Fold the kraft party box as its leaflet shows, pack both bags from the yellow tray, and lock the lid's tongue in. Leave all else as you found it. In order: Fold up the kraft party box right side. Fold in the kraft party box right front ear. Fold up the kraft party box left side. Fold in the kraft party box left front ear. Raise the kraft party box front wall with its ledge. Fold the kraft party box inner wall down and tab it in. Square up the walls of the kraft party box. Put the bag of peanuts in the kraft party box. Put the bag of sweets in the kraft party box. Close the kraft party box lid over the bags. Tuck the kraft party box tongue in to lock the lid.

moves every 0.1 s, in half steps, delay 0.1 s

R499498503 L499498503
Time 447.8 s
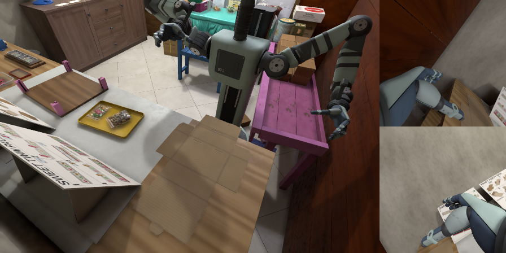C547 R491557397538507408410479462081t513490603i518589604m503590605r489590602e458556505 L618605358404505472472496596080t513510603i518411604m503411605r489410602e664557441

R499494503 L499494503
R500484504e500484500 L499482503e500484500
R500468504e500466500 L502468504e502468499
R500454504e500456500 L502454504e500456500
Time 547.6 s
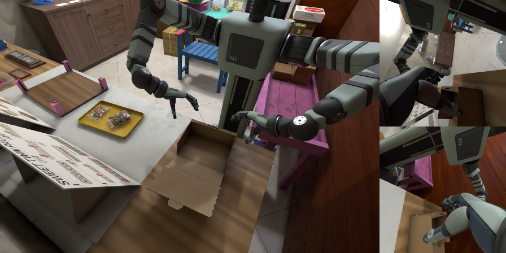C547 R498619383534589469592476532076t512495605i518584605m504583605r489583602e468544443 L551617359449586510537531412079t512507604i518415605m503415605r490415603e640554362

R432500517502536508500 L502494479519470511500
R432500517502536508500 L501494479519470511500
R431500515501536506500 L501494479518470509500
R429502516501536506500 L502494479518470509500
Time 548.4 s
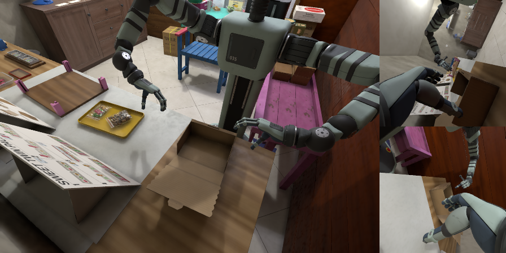C547 R464620389502592461596487475076t512495605i518584606m504584605r489584602e463536461 L551614348433574507562561451080t512507604i518414605m503415605r490414603e655569367

R431500515502536508500 L502494479518470509500
R430500513502536508500 L501494479518472509500
R430502513502536508500e493500522 L502492481519472511500
R431500515502536508500 L502492481519470511500
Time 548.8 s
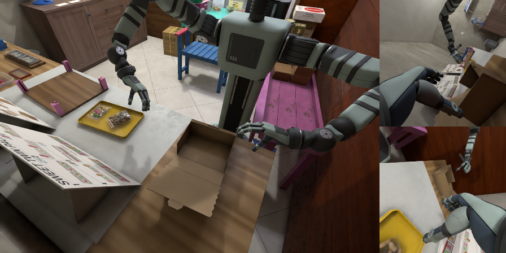C547 R450620392488592463588492452076t512495605i518584606m504584605r489584602e463535465 L551612343428569502566570472080t512507604i518414605m503415605r490414603e658572368

R431500515502536508500 L502494481518470509500
R430500513502536508500 L502494481516470510500
R432502512502536508500 L501492479516472510500
R453500508501526506500 L502494486513480507500
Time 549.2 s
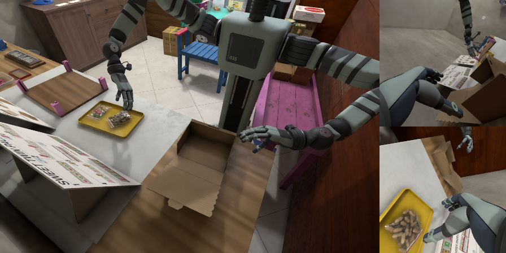C547 R434620395473591470572498430076t512495605i518584606m504584605r489584602e462535468 L551611339423564494564577497080t512507604i518414605m503415605r490414603e661575370

hold
R499498503 L501498502501498502500
hold
hold
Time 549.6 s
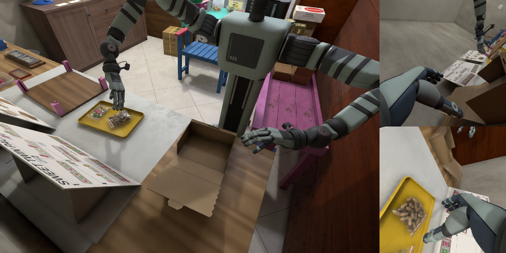C547 R428621396467591474563500422076t512495605i518584606m504584605r489584602e462535469 L551610336422561491561579507080t512507604i518414605m503415605r490414603e661576371

hold
R500540500t500499500i500501500m500501500r500501500
R499576498500502500500
R497576499r500501500
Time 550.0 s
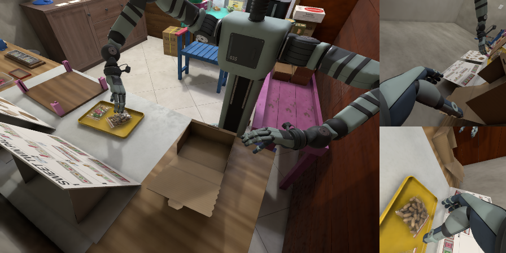C547 R428627395467591474563500422077t512494605i518584605m504584605r489584602e461537468 L552610337421561491561579507080t512507604i518414605m503415605r490414603e661576371

R499556498
R501540502
R502530504
R501528502
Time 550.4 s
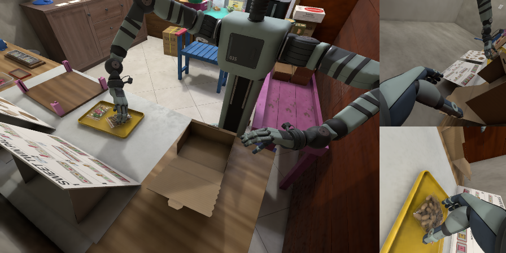C547 R427639395467591474563500422078t512494605i518585605m504584605r489585602e457545464 L551610336421561491561579507080t512507604i518414605m503415605r490414603e661576371

R501526502
R501516502
hold
hold
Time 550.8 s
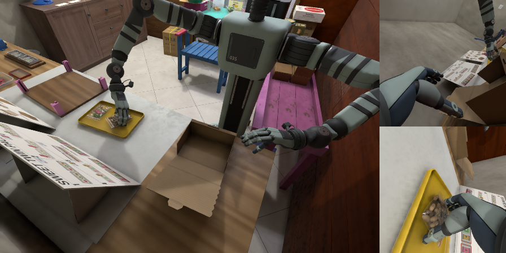C547 R428642395467591473563500422078t512494605i516585605m504584605r489585602e456548462 L551610337421561491561579507080t512507604i518414605m503415605r490414603e661576371

Rt500501500i501498500m500498500r500498500
Rt500504500i501495500m500494500r500495500
Rt500508500i501491500m500491500r500492500
Rt500510499i501488500m500489500r500490500
Rt500511500i501486501m500489500r500489500
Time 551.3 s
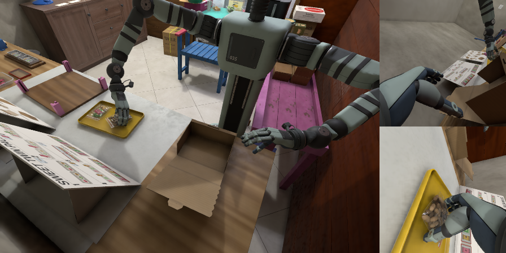C547 R428642395468591473563499422072t512497605i516584605m504579605r489580602e456549462 L551610336421561491561579507080t512507604i518414605m503415605r490414603e661576371

Rt500498500i501485501m500501500r500490500
Rt500504501i501497501m500499500r500499500
Rt500510501i501498501m500498500
Rt500513501i501498501r500503500
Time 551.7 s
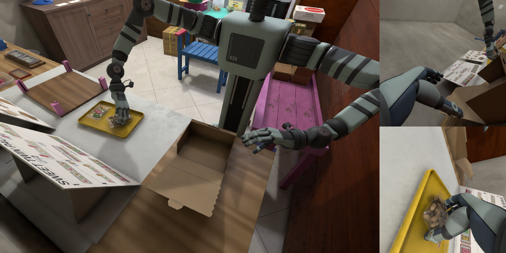C547 R428642394468591473563499422066t513498604i516576605m503577605r489570602e456549462 L552610336421561491561579507080t512507604i518414605m503415605r490414603e661576371

Rr500499500
Rt500508500i501495500r500499500
hold
Rm500496499
Rt500507500i501494500m500495499r500499500
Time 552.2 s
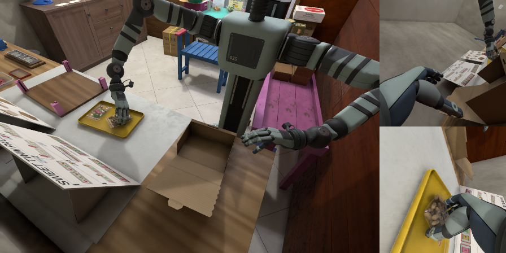C547 R428642395468591473563499422062t513503605i516578605m503578605r489572602e456549463 L551610336421561491561579507080t512507604i518414605m503415605r490414603e661576371

hold
Rt500508500i501493501m500495500
hold
R498502505
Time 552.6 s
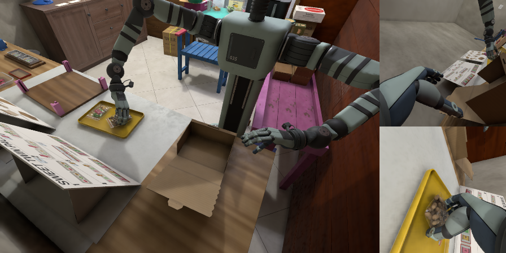C547 R428642394467591473563499422060t512504605i516577605m503577605r489572602e456549462 L551610336421561491561579507080t512507604i518414605m503415605r490414603e661576371

R498486505
R500464504
R503436501
R503416501
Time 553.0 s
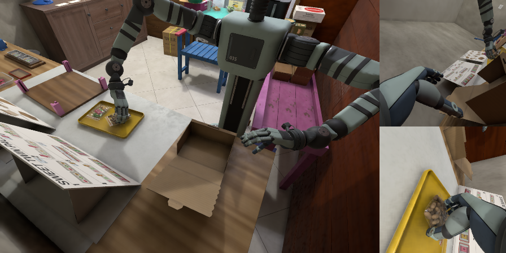C547 R427639395467591474562500422058t513505605i517575606m503576605r489572602e457546463 L551610336422561491561579507080t512507604i518414605m503415605r490414603e661576371

R501406502t499507500i500496500m500495500r500499500e523450527
R501408502
R501442502
R501482502
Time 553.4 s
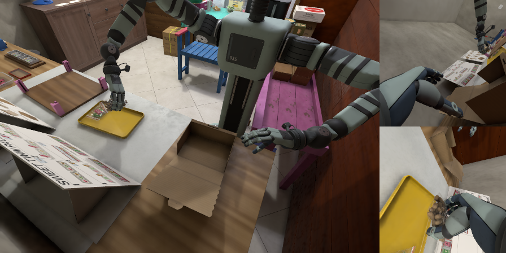C547 R428620395467591474562500422055t512506605i517573606m503574605r489571602e462535469 L551610336421561491561579507080t512507604i518414605m503415605r490414603e661576371

Rt501507500i500496500r500499500
hold
R509498500
R543496487498494501500
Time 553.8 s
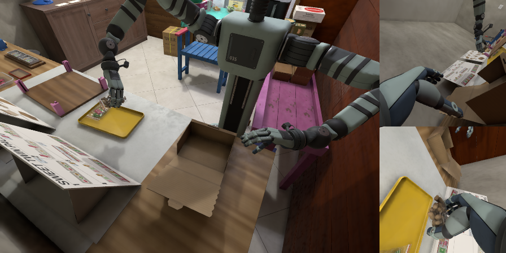C547 R427618395467591474562500422054t512507604i517573606m503574605r489570602e463533469 L551610336421561491561579507080t512507604i518414605m503415605r490414603e661576371

R578496472498488501500
R594494463500486500500
R597494462500486500500
R596496464500486500500
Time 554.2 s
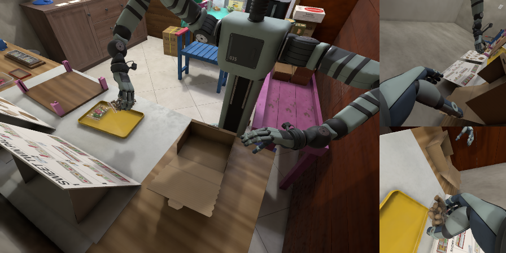C547 R444617388469591471569500427054t513507604i517573606m503574605r489570602e469528464 L551610336421561491561579507080t512507604i518414605m503415605r490414603e661576371

R594496465500486500500
R595494462500484500500
R594494463499484498500
R594496465499486498500
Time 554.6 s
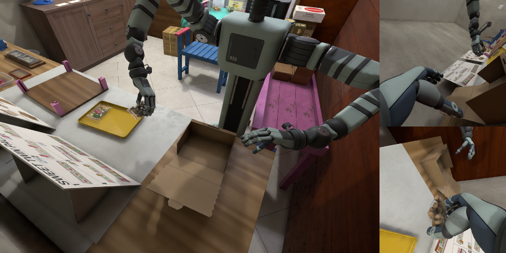C547 R465616380472591468577501436054t513507604i517573606m503574605r489570602e476524456 L551610336421561491561579507080t512507604i518414605m503415605r490414603e661576371

R594496465500486500500
R594496465500486500500e530496462
R593496466500486500500e528500463
R594494465500484500500
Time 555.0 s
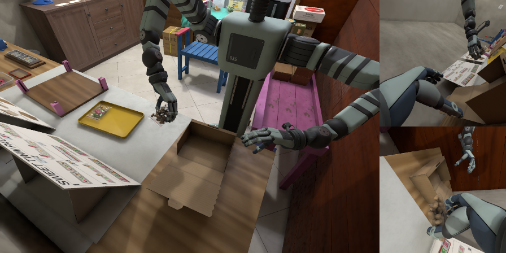C547 R483616372476591466582500443054t513507604i517573606m503574605r489570602e481523451 L551610336421561491561579507080t512507604i518414605m503415605r490414603e661576371

R592494464499484498500
R594496463499486498500
R592496464498486501500
R593494466498486501500
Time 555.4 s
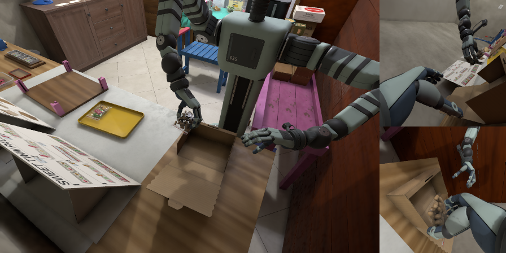C547 R507615363480591463589500454054t513507604i517573606m503574605r489570602e493523440 L551610336421561491561579507080t512507604i518414605m503415605r490414603e661576371

R587494469499486498500
R552496483
R516498496
hold
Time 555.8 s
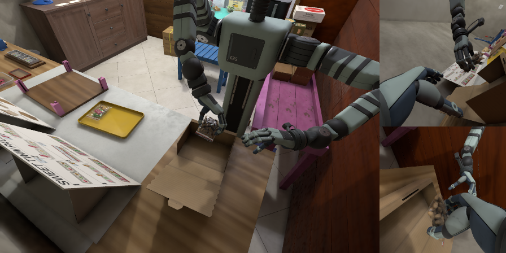C547 R522615357483591462592500461053t513507604i517573606m503574605r489570602e498524435 L552610336421561491561579507080t512507604i518414605m503415605r490414603e661576371

hold
hold
hold
R499536503
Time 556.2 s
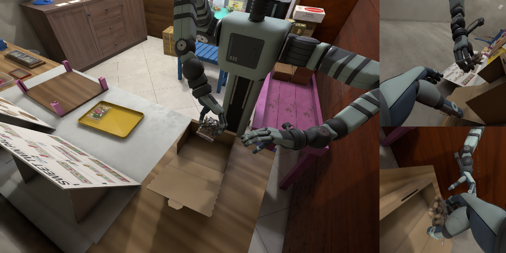C547 R522615357484591461592500461053t513507604i517573606m503574605r489570602e498524435 L551610336421561491561579507080t512507604i518414605m503415605r490414603e661576371

R497574504
R496588502
R498584501
R500570504
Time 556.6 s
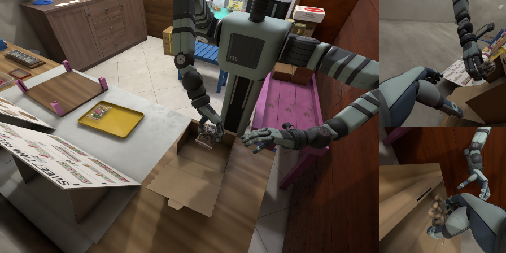C547 R522627357484591461592500461053t513507604i517573606m503574605r489570602e497531429 L551610336421561491561579507080t512507604i518414605m503415605r490414603e661576371

R500552504
R499538503
R499532503
R499518503
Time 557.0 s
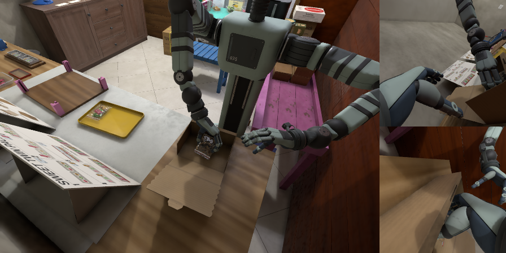C547 R522640357484591461592500461053t513507604i517573606m503574605r489570602e495540423 L552610336421561491561579507080t512507604i518414605m503415605r490414603e661576371

hold
hold
R499500503501500502500t501503500i500498500m501498500r500499500
Rt500499500i501500500m501500500r499500500
